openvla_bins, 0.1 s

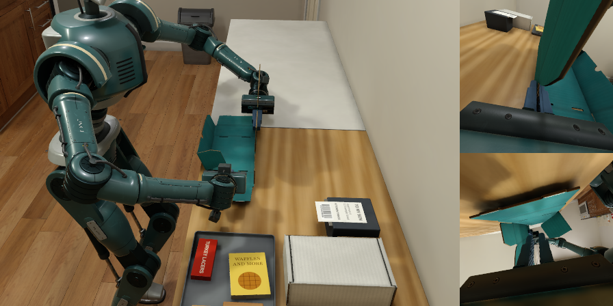R -7 56 1293, 7 -19 98, -100 -4 6, 12. L 88 -89 1549, -8 80 -59, -100 -5 7, 2. Base. Camera 1673, 0 -84 -54

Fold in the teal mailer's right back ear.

147 131 126 128 128 128 27 128 128 128 128 128 128 0 128 128 128
